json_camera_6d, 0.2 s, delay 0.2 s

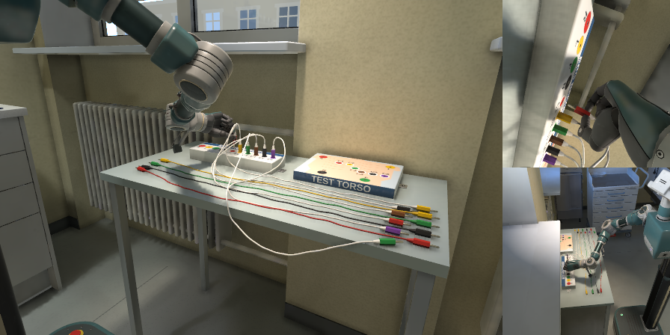R -46 -102 1072, 93 35 14, -2 -33 94, 0, tips 18 36 105, 19 57 108, 6 45 63, -10 43 56, -22 41 51. Base. Camera 338, 1 -95 -32
{"arm": {"position": [-0.046, -0.102, 1.072], "rotation": [-0.379, 0.876, 0.298, -0.017, -0.328, 0.944], "gripper": 0.000, "thumb": [0.018, 0.036, 0.105], "index": [0.019, 0.057, 0.108], "middle": [0.006, 0.045, 0.063], "ring": [-0.010, 0.043, 0.056], "little": [-0.022, 0.041, 0.051]}, "base": [0.000, 0.000, 0.000]}

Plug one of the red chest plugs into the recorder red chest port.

{"arm": {"position": [-0.049, -0.101, 1.072], "rotation": [-0.338, 0.892, 0.300, -0.018, -0.325, 0.946], "gripper": 0.000, "thumb": [0.021, 0.052, 0.096], "index": [0.022, 0.041, 0.097], "middle": [0.006, 0.045, 0.063], "ring": [-0.010, 0.043, 0.056], "little": [-0.021, 0.041, 0.051]}, "base": [0.000, 0.000, -0.001]}
